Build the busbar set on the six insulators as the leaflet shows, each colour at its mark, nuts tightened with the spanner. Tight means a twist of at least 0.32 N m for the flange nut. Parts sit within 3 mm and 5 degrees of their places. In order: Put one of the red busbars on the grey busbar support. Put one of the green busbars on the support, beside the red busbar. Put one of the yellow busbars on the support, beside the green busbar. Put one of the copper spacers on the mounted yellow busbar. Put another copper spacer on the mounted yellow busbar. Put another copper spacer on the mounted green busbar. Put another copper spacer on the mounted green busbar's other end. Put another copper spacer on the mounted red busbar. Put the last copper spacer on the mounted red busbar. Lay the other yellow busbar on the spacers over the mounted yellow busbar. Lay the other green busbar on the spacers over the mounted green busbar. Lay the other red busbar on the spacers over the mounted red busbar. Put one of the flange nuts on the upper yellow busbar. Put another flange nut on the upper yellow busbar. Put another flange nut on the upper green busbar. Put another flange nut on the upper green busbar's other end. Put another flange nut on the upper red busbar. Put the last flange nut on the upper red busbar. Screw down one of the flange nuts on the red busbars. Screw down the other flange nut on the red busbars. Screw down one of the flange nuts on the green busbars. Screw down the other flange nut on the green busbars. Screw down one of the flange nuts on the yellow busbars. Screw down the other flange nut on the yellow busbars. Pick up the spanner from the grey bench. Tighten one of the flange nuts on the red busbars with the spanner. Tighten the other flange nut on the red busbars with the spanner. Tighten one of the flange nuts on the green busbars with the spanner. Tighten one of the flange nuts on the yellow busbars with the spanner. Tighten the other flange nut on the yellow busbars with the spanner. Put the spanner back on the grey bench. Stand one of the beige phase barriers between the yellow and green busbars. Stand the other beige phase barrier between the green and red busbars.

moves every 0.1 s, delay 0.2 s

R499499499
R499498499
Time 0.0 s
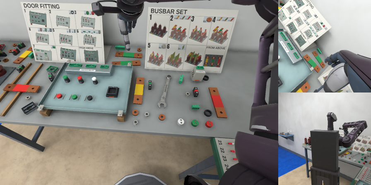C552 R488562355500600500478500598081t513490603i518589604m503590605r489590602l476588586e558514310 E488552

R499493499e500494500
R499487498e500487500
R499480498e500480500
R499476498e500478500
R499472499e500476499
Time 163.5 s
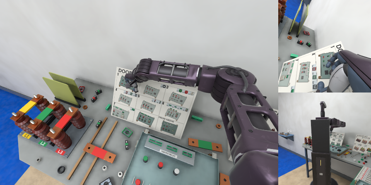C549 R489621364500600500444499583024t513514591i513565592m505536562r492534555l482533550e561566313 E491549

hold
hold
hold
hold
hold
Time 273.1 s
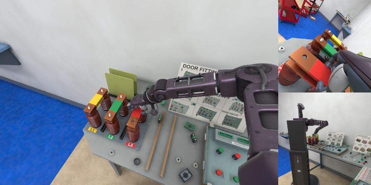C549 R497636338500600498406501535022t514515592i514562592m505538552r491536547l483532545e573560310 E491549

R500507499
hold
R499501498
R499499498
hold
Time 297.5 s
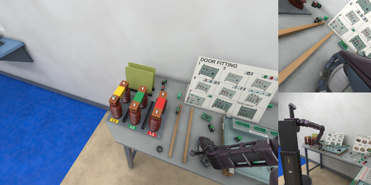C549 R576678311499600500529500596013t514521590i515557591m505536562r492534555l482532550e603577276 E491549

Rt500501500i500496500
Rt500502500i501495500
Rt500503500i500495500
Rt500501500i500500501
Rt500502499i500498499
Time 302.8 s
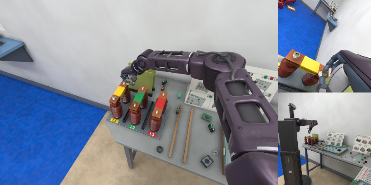C549 R486621372500600500419500559008t515524591i515552592m505537553r492536547l482535543e553557317 E491549

B529507501
B539510502
B539510502
B530508501
hold
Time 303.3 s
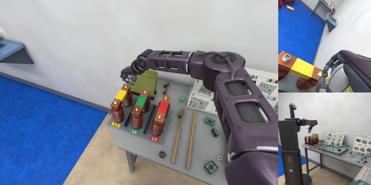C549 R485621372500600500419500559008t515524591i515552592m505537553r492536547l482535543e551557319 E491549

R503495492501500500500
hold
hold
hold
hold
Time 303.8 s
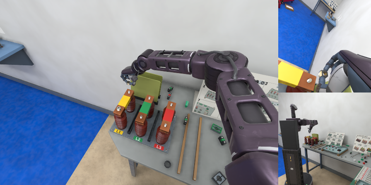C548 R486620372500600501419499559008t515524591i515552592m505537553r492536547l482535543e553557318 E491549

hold
hold
hold
R499510498t500507497i502491495
R498521499
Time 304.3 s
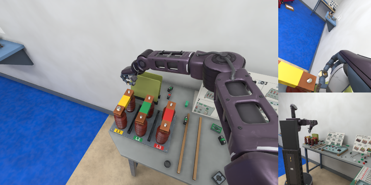C549 R486621372500600500419500559008t515524591i515552592m505537553r492536547l482535543e553557317 E491549

R498527499
R498523499
R499518498
R499514498
R499508498
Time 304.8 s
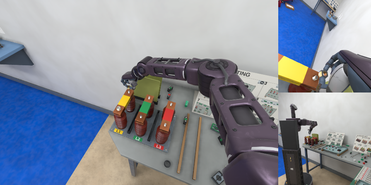C549 R486631372500600500419500559008t514524591i515552592m505537553r492536547l482535543e550564316 E491549

R499503499
hold
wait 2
R499501499
R499503500
R499505499
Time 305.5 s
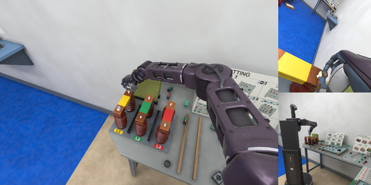C549 R486634372500600500419500559008t514524591i515552592m505537553r492536547l482535543e550566316 E491549

R499505499
R498505499
hold
R498501499
hold
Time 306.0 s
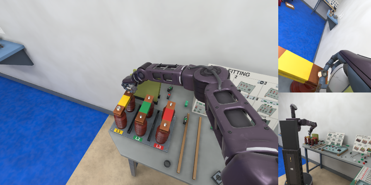C549 R486636372500600500419500559008t514524591i515551592m505537553r492536547l482535543e549567316 E491549

hold
R498495499
R498490499i501493497
R499485499
R499484498
R499489498t501506498i500496499e502492501
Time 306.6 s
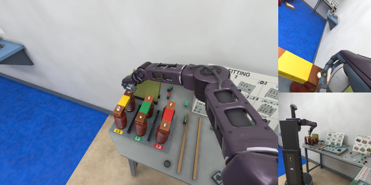C549 R486634372500600500419500559007t514524591i516549591m505537553r492536547l482535543e550565316 E491549

Rt501504499e501495500
Rt500500502i500499503m500499510r500498508l501498507
Rt500501503i500499503
Rt499502502
Rt500504501
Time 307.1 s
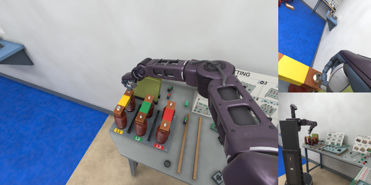C549 R485631372500600500419500559000t515532589i516544591m506536558r492534551l482534546e550563317 E491549

Rt500503500
Rt500501500i500501500
Rt500494500i499507500
Rt499487499i498514499
Rt499486499i498515499
hold
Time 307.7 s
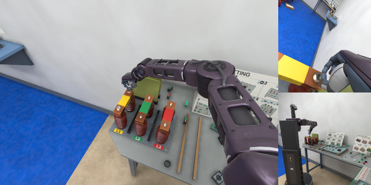C549 R486631372500600500419500559000t515531591i516548592m505536563r492534555l482533550e550563317 E491549

Rt500495500
hold
hold
R499499498500496500500
R500499497500490500500
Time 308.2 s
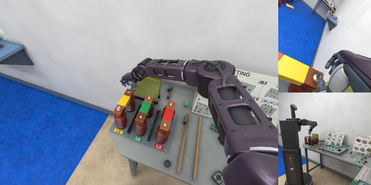C549 R485631372500600500419500559018t514518590i514561591m505536563r492534555l482533550e550563317 E491549

R500499496500488500500
hold
hold
hold
R499501499
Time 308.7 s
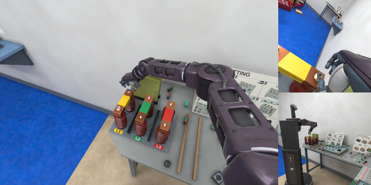C549 R486631371500600500413500549018t514518590i514561591m505536563r492534555l482533550e551566316 E491549

R500505499
R500508499
R499509499
R499509498
R499508498
R499506499
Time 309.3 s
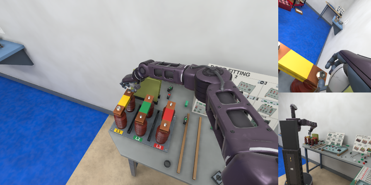C549 R486634371500600500413500549018t514518590i514561591m505536563r492534555l482533550e550568316 E491549

hold
hold
hold
Rt500505500i500495500
hold
Ri501495500
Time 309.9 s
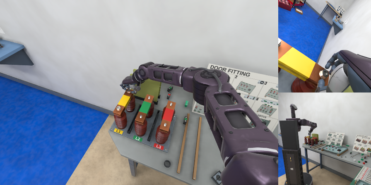C549 R486636371500600500413500549016t514519590i514560591m505536563r492534555l482533550e549569316 E491549

Ri501495500
Rt501501500i501495500
Rt500502500i500495500
Rt501503500i499500500
Rt500504500
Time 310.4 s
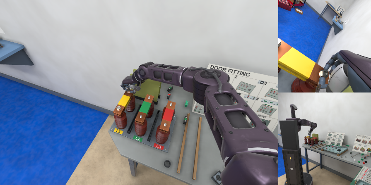C549 R486636371500600500413500549008t514524590i515553592m505536563r492534555l482533550e549569316 E491549

Rt500501499i501497498
Rt500502498i501493497m500500498r500500498l500500499
Rt501504497i502491496m500500497l500500498
Rr500500497
Rt500506498m500500497l500500498
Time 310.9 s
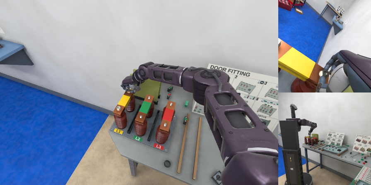C549 R486636371500600500413500549008t515524590i515553592m505536560r492534553l482533548e550569315 E491549

Rr500500498l501500498
Rm500500497r500500498
Rr500500498l500500498
hold
Rm500500497r500500498l500500498
hold
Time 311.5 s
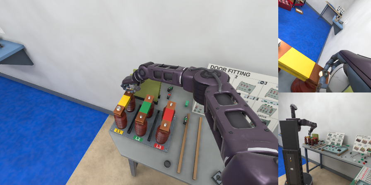C549 R486636371500600500413500549008t514524590i515553592m506536556r492533550l482533545e550569315 E491549

hold
R500500498500512499500
R500500498500524499500m500501499r499501499l500501499
R500500498500531500500
R501500498500533500500
